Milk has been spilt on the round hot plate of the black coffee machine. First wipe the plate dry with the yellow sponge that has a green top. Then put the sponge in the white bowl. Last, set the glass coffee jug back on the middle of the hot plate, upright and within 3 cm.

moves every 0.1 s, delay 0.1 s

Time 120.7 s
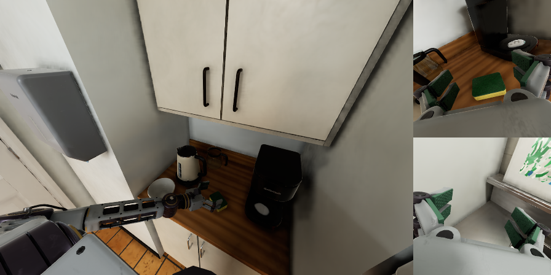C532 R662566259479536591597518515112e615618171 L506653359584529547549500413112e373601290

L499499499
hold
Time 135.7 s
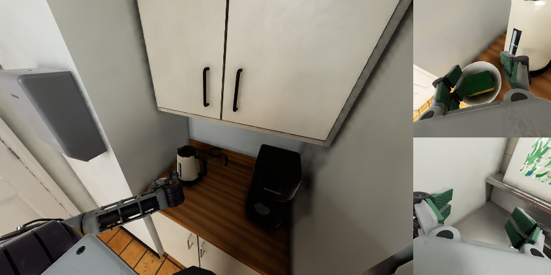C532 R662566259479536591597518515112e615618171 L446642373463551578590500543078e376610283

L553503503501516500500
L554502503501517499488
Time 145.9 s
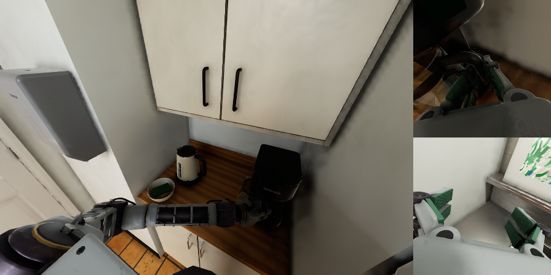C532 R662566259479536591597518515112e614618171 L561649333581548533538499408016e411621310

L532497488e535513498
L529498489e533511498
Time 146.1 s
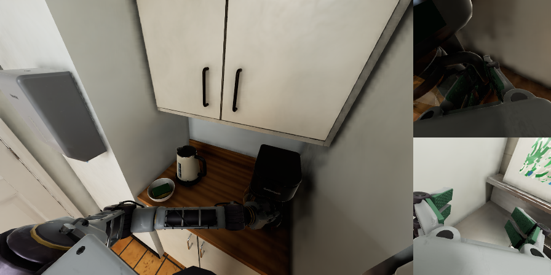C532 R662566259479536591597518515112e614618171 L568649331581548533538499408016e419624310

L522499491e526508497
L513502494
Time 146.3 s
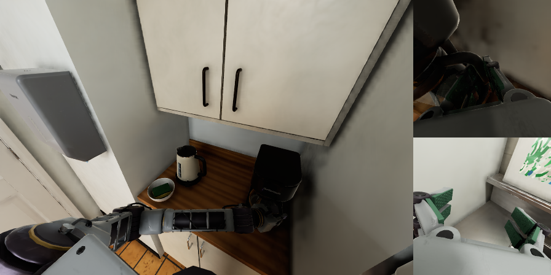C532 R662566259479536591597518515112e614618171 L574649329581548533538499408016e425627309

L505504496
L500505499
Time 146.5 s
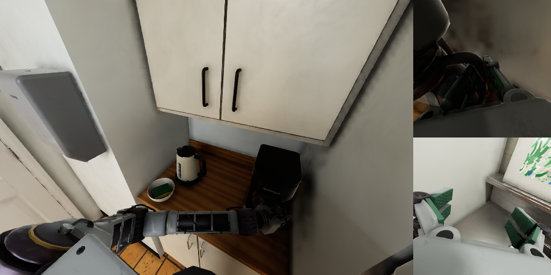C532 R661566259479536591597518515112e614618171 L577650328581548533538499408016e429628309

L498504499
L498501499
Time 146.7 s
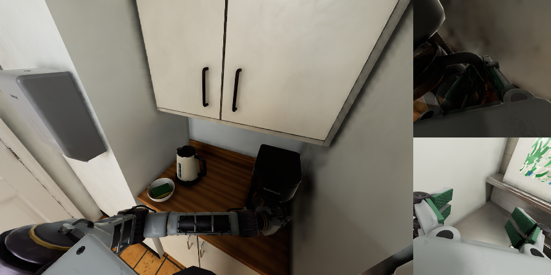C532 R661566259479536591597518515112e614618171 L577652328581548533538499408016e429629308

L498499499
hold
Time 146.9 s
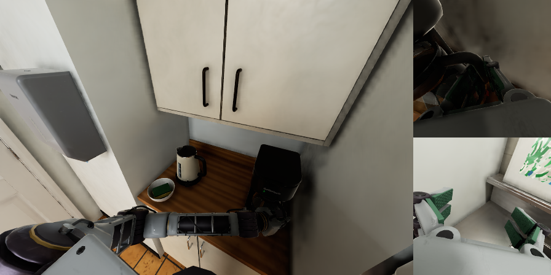C532 R661566259479536591597518515112e614618171 L577652328581548533538499408016e430629308

hold
hold
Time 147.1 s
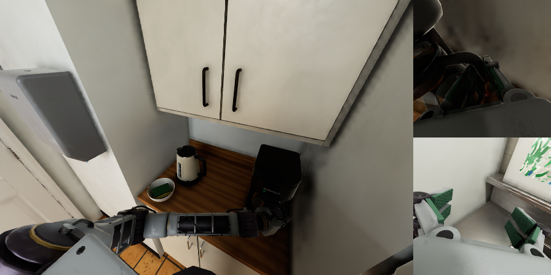C532 R661566259479536591597518515112e614618171 L577653328581548533538499408016e429629308

L499499500500500500518
hold
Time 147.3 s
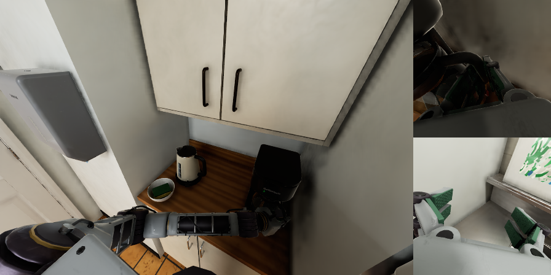C532 R661566259479536591597518515112e614618171 L577653328581548533538499408016e429629308

hold
L498499499
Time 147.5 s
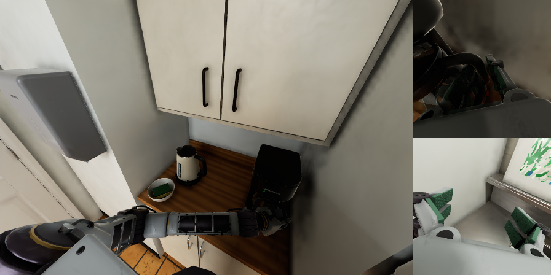C532 R661566259479536591597518515112e614618171 L577652328581548533538499408034e430629308

hold
hold
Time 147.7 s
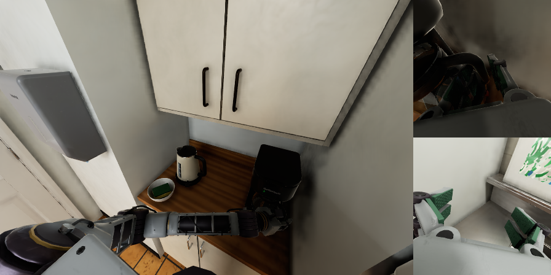C532 R661566259479536591597518515112e614618171 L577652328581548533538499408034e430629308

L496499499
L493499498
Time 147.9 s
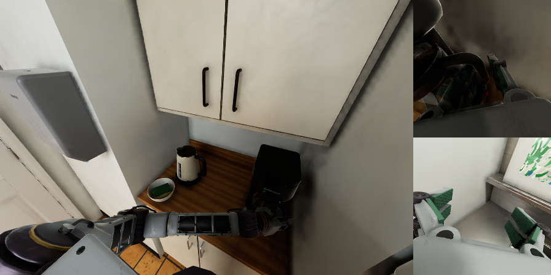C532 R661566259479536591597518515112e614618171 L577653328581548533538499408034e430629308

L488498496
L483498493
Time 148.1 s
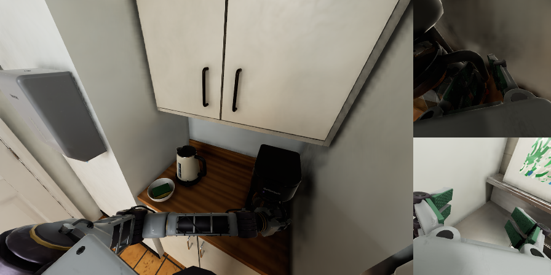C532 R661566259479536591597518515112e614618171 L576653327581548533538499408034e428629308

L478498491
L475498490
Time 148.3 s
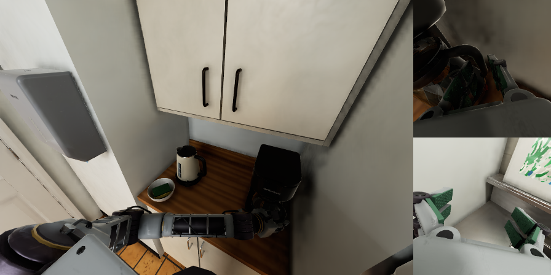C532 R661566259479536591597518515112e614618171 L572652326581548533538499407034e425628307

L472495489
L468490487e471495493
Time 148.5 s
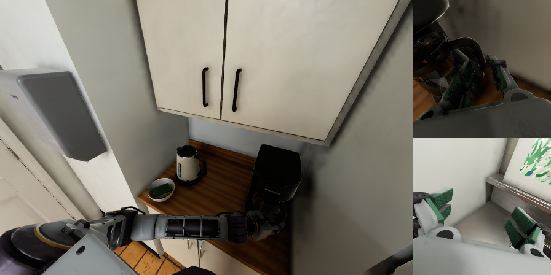C532 R661566259479536591597518515112e614618171 L566652324581548533538499408034e420628306

L464486486
L463485485
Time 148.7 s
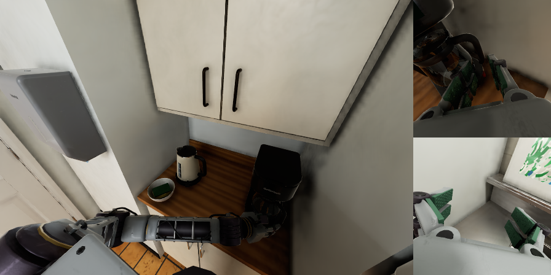C532 R662566259479536591597518515112e614618171 L559650321581548533538499407034e414627305

L467486487
L477490491
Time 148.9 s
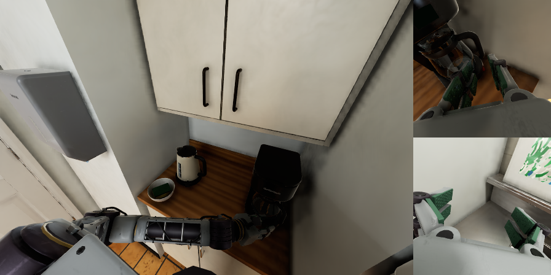C532 R662566259479535591597518515112e614618171 L552647318581548533538499407034e406624304

L487494495
L495497498
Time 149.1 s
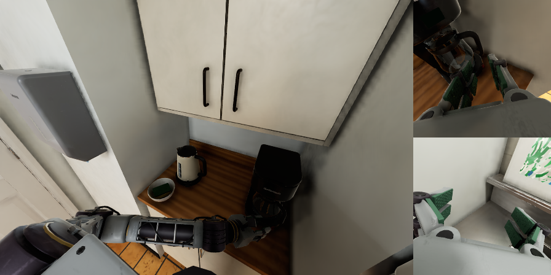C532 R662566259479536591597518515112e615618171 L548645316581548533538499407034e401621303

hold
hold
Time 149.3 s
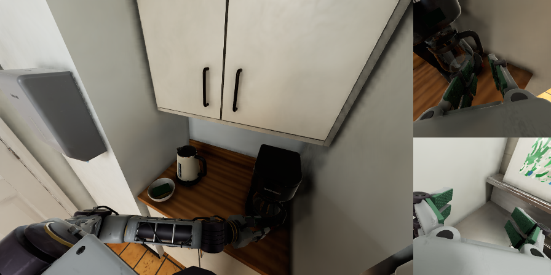C532 R662566259479536591597518515112e615618171 L547645316581548533538499408034e400621303

hold
hold
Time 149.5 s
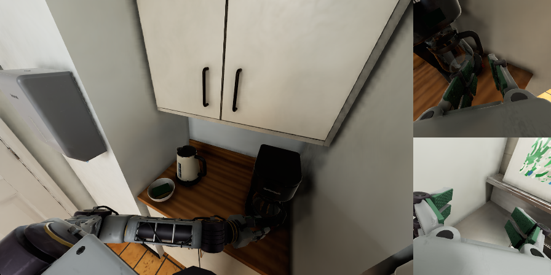C532 R662566259479536591597518515112e614618171 L547645316581548533538499408034e400621303

hold
hold
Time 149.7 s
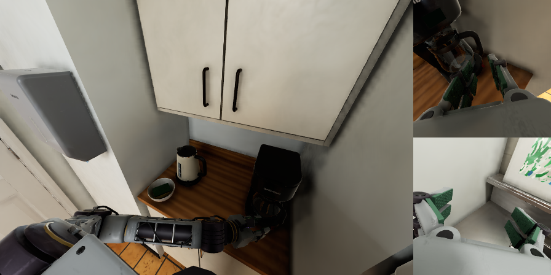C532 R662566259479536591597518515112e615618171 L547645316581548533538499408034e400621303

hold
hold
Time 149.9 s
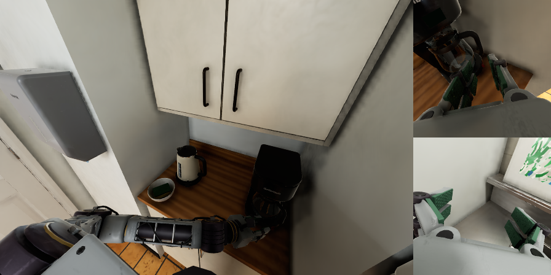C532 R662566259479536591597518515112e615618171 L547645316581548533538499408034e400621303

hold
hold
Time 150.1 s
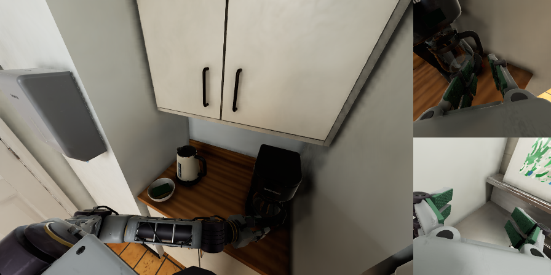C532 R662566259479536591597518515112e614618171 L547645316581548533538499408034e400621303

hold
hold
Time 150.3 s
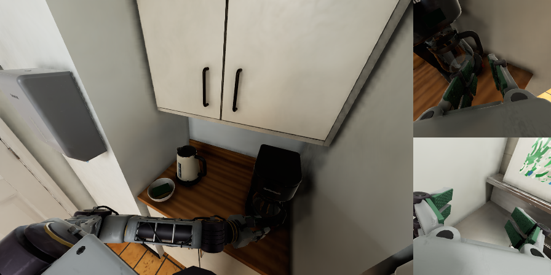C532 R662566259479536591597518515112e614618171 L547645316581548533538499408034e400621303

hold
hold
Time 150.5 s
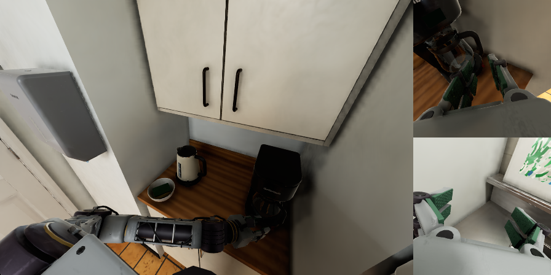C532 R662566259479536591597518515112e614618171 L547645316581548533538499408034e400621303

hold
hold
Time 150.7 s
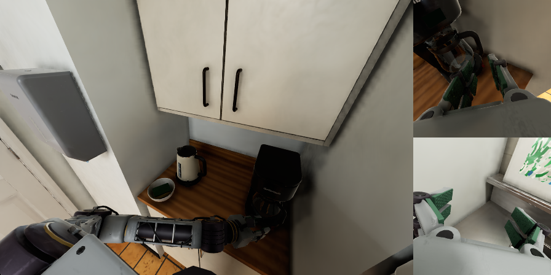C532 R662566259479536591597518515112e614618171 L547645316581548533538499408034e400621303

done
